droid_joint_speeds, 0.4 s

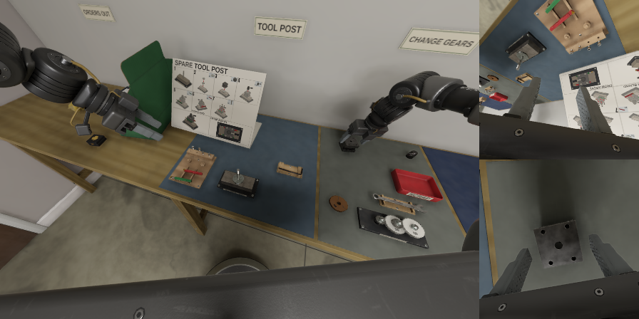R joints 102 57 -119 75 -60 4 121, 597 -549 53, 25 -5 -97, -18 -98 0, 80. L joints 111 54 -94 117 -60 20 91, 504 210 245, 17 -55 -82, 96 29 0, 50. Torso joints 730. Base. Head -4 51. Camera 126 -6 558, 62 -5 -78, -8 -100 0

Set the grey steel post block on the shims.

[-0.12, -0.04, 0.01, -0.10, 0.09, 0.01, -0.03, 0.27, 0.00, 0.00, 0.00, 0.00, 0.00, 0.00, 0.00, 0.54, 0.000, 0.000, 0.000, 0.000, 0.00, 0.00]
